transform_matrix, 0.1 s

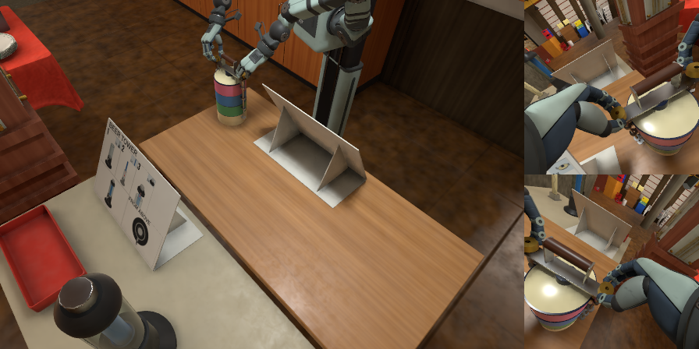R 524 -8 251, -8 37 -93, 97 22 1, 17, tips 13 23 104, 20 54 105, 5 53 105, -8 35 48. L 480 138 251, 13 -37 -92, -94 -34 1, 16, tips 12 -24 104, 20 -53 106, 6 -53 105, -8 -34 48. Base. Camera 930 1106 979, -31 -55 -77, -89 46 2
right matrix: -0.209 0.975 -0.079 0.524 0.902 0.224 0.369 -0.008 0.378 0.006 -0.926 0.251; gripper: 0.017; thumb: 0.013 0.023 0.104; index: 0.020 0.054 0.105; middle: 0.005 0.053 0.105; ring: -0.008 0.035 0.048
left matrix: 0.318 -0.940 0.126 0.480 -0.865 -0.342 -0.366 0.138 0.387 0.007 -0.922 0.251; gripper: 0.016; thumb: 0.012 -0.024 0.104; index: 0.020 -0.053 0.106; middle: 0.006 -0.053 0.105; ring: -0.008 -0.034 0.048
base: 0.000 0.000 0.000

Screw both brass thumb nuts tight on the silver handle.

right matrix: 0.127 0.990 0.057 0.523 0.918 -0.139 0.372 -0.009 0.376 0.005 -0.926 0.252; gripper: 0.003; thumb: 0.014 0.032 0.102; index: 0.020 0.050 0.104; middle: 0.005 0.048 0.104
left matrix: -0.025 -1.000 -0.008 0.481 -0.920 0.027 -0.390 0.137 0.390 -0.002 -0.921 0.250; gripper: 0.001; thumb: 0.014 -0.037 0.100; index: 0.019 -0.043 0.103; middle: 0.005 -0.048 0.103; ring: -0.008 -0.035 0.047
